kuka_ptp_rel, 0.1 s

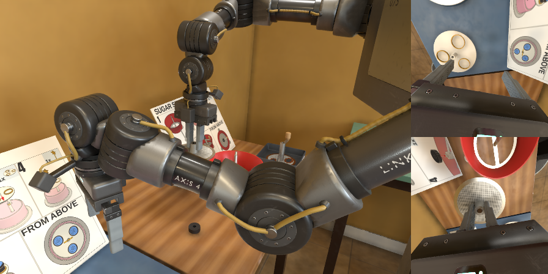R joints 96 20 -113 97 -69 2 -79, 526 -160 211, 1 0 -100, -91 41 -1, 21. L joints 41 -7 -4 72 -6 -113 60, 633 170 177, 0 0 -100, 73 -68 0, 110. Torso joints 890. Base. Camera 391 555 528, 13 -92 -38, -99 -15 2

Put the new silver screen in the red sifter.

R: PTP_REL {A1 0.14, A2 3.16, A3 -0.26, A4 5.70, A5 -0.17, A6 -2.09, A7 2.14}
R: GRIP(0.2)
